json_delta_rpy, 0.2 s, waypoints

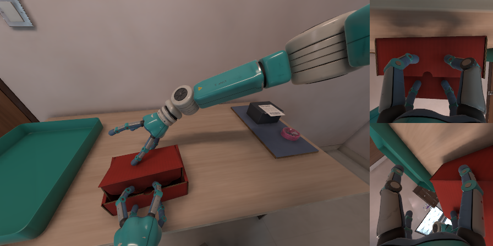R 470 9 906, 7 82 -57, -100 6 -4, 126, tips 0 -72 123, 72 0 123, 0 73 123, -73 0 123. L 317 8 852, 90 -20 -38, -11 75 -65, 69, tips 0 41 123, 40 0 123, 0 -41 123, -40 0 123. Base. Head -23 38. Camera 155 -34 1199, 73 -31 -61, -39 -92 0

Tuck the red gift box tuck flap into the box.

{"right": {"position": {"x": -3.9, "y": 5.6, "z": -3.9}, "rotation": {"roll": -0.4, "pitch": -4.2, "yaw": 3.4}, "index": {"index_x": 0.5, "index_y": 0.0, "index_z": -0.5}, "middle": {"middle_x": 0.0, "middle_y": -0.8, "middle_z": 0.3}, "ring": {"ring_x": 0.7, "ring_y": 0.0, "ring_z": 0.1}}, "left": {"position": {"x": -28.0, "y": 7.1, "z": 7.0}, "rotation": {"roll": 0.0, "pitch": 0.1, "yaw": -0.1}, "grip": 0.42, "thumb": {"thumb_x": 0.0, "thumb_y": -10.0, "thumb_z": 0.0}, "index": {"index_x": -10.0, "index_y": 0.0, "index_z": 0.0}, "middle": {"middle_x": 0.0, "middle_y": 10.0, "middle_z": 0.0}, "ring": {"ring_x": 8.6, "ring_y": 0.0, "ring_z": -0.1}}, "base": {"forward": 0.4, "left": 0.0, "turn_left": 0.0}}
